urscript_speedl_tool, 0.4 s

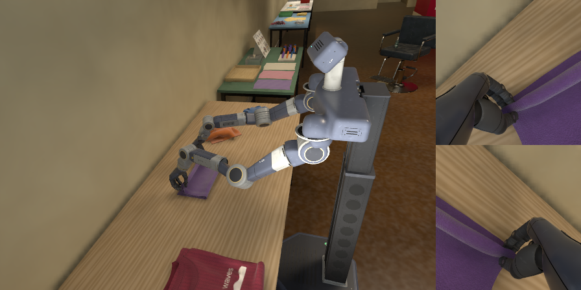R -185 925 1334, 19 98 -6, -93 20 30, 4, tips 16 36 124, 21 55 125, 5 55 124, -13 49 122, -28 52 109. L -262 926 1090, 19 98 -6, 93 -20 -30, 6, tips 16 -35 124, 22 -56 125, 4 -56 125, -12 -51 122, -27 -53 109. Base. Camera 1801, -5 54 84, 100 9 0

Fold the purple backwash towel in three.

speedl(in_tool([-0.001, 0.026, 0.034, 0.03, 0.00, 0.00]), a=5) # right
rq_move(255) # right
set_thumb([0.000, 0.000, 0.000]) # right
set_index([0.000, 0.000, 0.000]) # right
set_middle([0.000, 0.000, 0.000]) # right
set_ring([0.000, 0.000, 0.000]) # right
set_little([0.000, 0.000, 0.000]) # right
speedl(in_tool([-0.001, -0.023, 0.035, -0.03, 0.01, 0.00]), a=5) # left
rq_move(255) # left
set_thumb([0.000, 0.000, 0.000]) # left
set_index([0.000, 0.000, 0.000]) # left
set_middle([0.000, 0.000, 0.000]) # left
set_ring([0.000, 0.000, 0.000]) # left
set_little([0.000, 0.000, 0.000]) # left
set_base([0.000, 0.000, 0.000])
